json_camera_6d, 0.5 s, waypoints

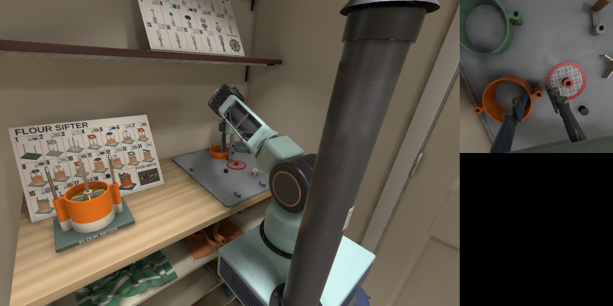R -14 0 1134, -5 91 40, 62 35 -71, 50. Base. Camera 499, 6 -91 -40
{"arm": {"position": [-0.014, 0.000, 1.134], "rotation": [0.786, -0.211, 0.582, 0.616, 0.347, -0.707], "gripper": 0.050}, "base": [0.000, 0.000, 0.000]}

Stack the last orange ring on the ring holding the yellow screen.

{"arm": {"position": [-0.014, 0.001, 1.134], "rotation": [0.786, -0.211, 0.581, 0.616, 0.347, -0.707], "gripper": 0.000}, "base": [0.000, 0.000, 0.000]}
